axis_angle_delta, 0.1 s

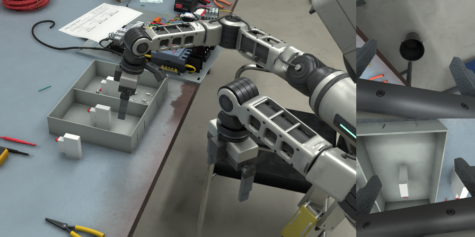R 408 -557 888, 17 -7 -98, 57 82 4, 110. L 400 -52 1036, 0 0 -100, 0 100 0, 110. Camera 899 577 1825, -40 -67 -63, -87 48 4

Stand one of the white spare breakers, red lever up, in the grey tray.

right position: 1.1 -2.6 -0.7; rotation: -0.31 -0.19 -0.93 5.6
left position: 0.0 0.0 0.0
